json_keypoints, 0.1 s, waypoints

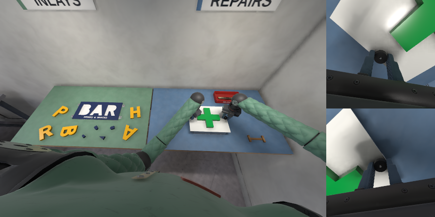R 701 -348 64, 0 0 -100, -17 -99 0, 27. L 654 -90 64, 0 0 -100, -73 -69 0, 27. Base. Camera 133 8 859, 56 13 -82, 22 -98 -1
{"right": {"points": [701.6, -347.7, 184.4, 705.4, -325.2, 64.3, 697.4, -371.4, 64.5]}, "left": {"points": [654.4, -90.4, 184.5, 637.1, -106.6, 64.5, 671.3, -74.3, 64.5]}, "base": [0.0, 0.0, 0.000]}

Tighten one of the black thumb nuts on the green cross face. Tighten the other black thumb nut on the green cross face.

{"right": {"points": [701.7, -347.6, 184.4, 704.6, -329.5, 64.4, 698.6, -366.3, 64.5]}, "left": {"points": [653.6, -91.3, 184.8, 640.7, -103.7, 64.7, 667.4, -77.9, 64.9]}, "base": [0.0, 0.5, 0.000]}
